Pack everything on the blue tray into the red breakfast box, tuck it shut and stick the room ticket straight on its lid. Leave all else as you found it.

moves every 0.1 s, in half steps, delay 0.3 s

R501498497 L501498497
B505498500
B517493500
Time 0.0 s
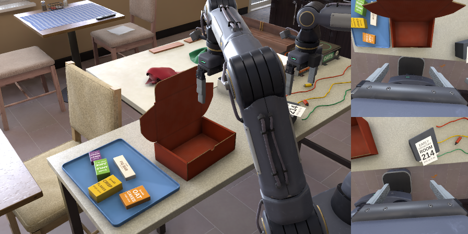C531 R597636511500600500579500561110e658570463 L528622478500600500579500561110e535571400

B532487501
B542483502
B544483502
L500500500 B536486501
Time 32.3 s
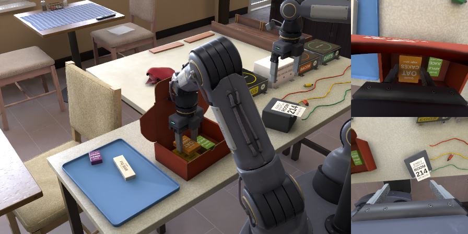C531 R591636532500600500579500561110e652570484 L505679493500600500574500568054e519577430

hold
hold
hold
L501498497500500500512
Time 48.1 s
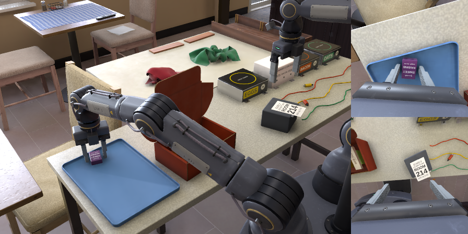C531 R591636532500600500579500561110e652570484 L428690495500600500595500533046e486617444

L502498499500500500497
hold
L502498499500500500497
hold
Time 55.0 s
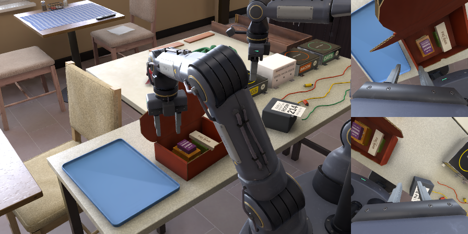C531 R561638538499600499508501600040e629574502 L488650474501600502600499506048e519572402

R426504513502440504500 L449474533501568502500
R430504511502442504500 L455488559502564499500
R441504511501448502500 L461496567503556501500
R452502507501460502500 L472500558501544502500
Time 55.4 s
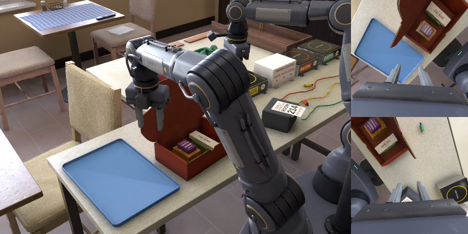C531 R545639540498600498465501594040e615580509 L477640471502600503591499458048e516574404

R467500505501472502500 L483498535501526502500
L494496516501512502500
R497498499500496500500 L500498504
L503500501500500500500
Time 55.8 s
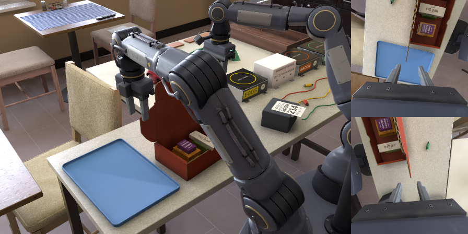C531 R533640542498600498436500577040e606586512 L469640483503600502570500428048e509578415

L502500499
hold
hold
hold
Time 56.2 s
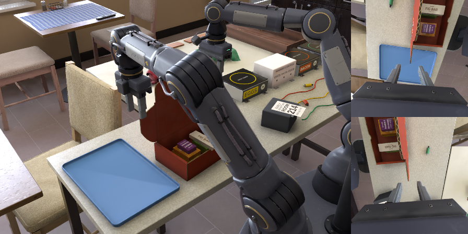C531 R531640542498600498432500574040e605586513 L468640484503600502568500426048e508579416

R504498498
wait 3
R499504494500500500490 L508502503500500500482
R494508487 L514508506
R490518483 L520518508
R490524483 L518524509
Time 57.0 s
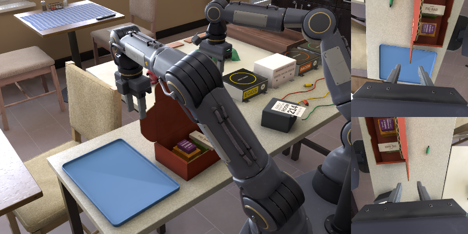C531 R532640542498600498433500574040e605586513 L468640484503600502568500426048e508579416

R493524490 L512522507
R497518495 L509518505
R501510497
hold
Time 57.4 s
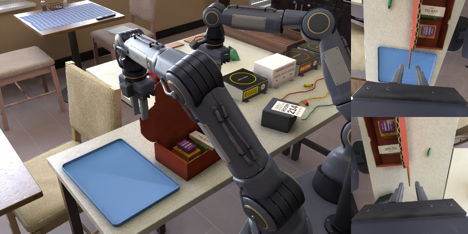C531 R529644539498600498433500574030e604586512 L471644486503600502568500426030e508579417

hold
hold
R502498499500500500470 L502498499500500500470
hold
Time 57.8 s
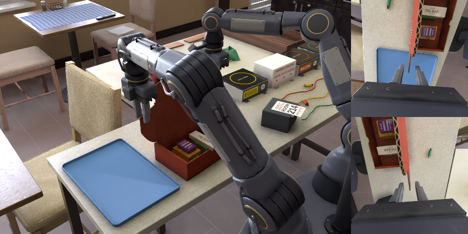C531 R529646539498600498433500574030e604586513 L472646487503600502568500426030e508579417

hold
hold
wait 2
R503498496501506502500 L504500498500494500500
R505498493501516502500 L506500495500484500500
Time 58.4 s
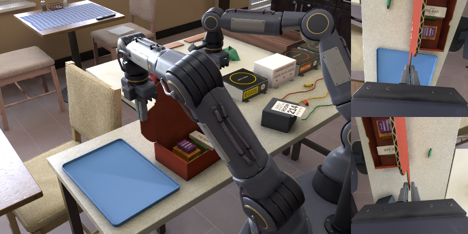C531 R529646539498600498433500574002e604586513 L472646487503600502568500426001e508579417

R507498488500530500500 L513500489500470500500
R511498481498544501500 L518500487500456500500
R513498476501554502500 L522500485503446501500
R512498474502558504500 L526500485503442501500
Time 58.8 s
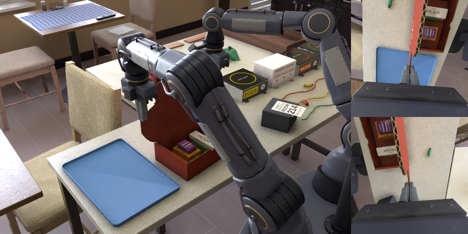C531 R529646538497600499439500579001e605585511 L473646486503600503573500432001e510578416

R511500472502558504500 L528500489503442501500
R508500472500558504500 L527500491503442501500
R508500470501558506500 L530502492504442500500
R505502469503558507500 L531502492505442502500
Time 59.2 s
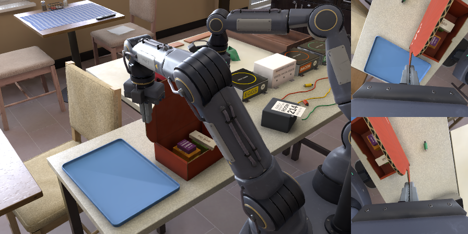C531 R532646534496600501472498596001e609581507 L477646483500600505593502464001e514575411

R504502467504558509500 L532504493508442503500
R502504468503558512500 L532504493511442504500
R500506469504554513500 L531506496512444503500
R500506469505554515500 L531506496515444504500
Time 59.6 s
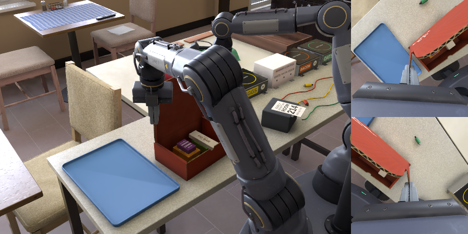C531 R533647527492599506519495598001e612576501 L484647482495599509599504510001e519572406

R500508469506554517500 L531508496517446503500
R501510466508552521500 L533512495522448505500
R504516467513548527500 L532518493527452509500
R509522469518538533500 L532522489534460515500
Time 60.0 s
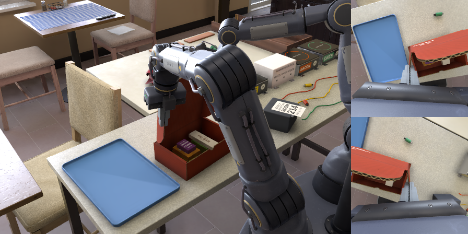C531 R533649521486598515555496583001e616573495 L490648481487598516588504548001e523570400

R513528472524526535500 L527528483536474518500
R519534475527514534500 L524534477534486524500
R519534480526504527500 L518532478529496524500
R519530484523500520500 L515528481523500520500
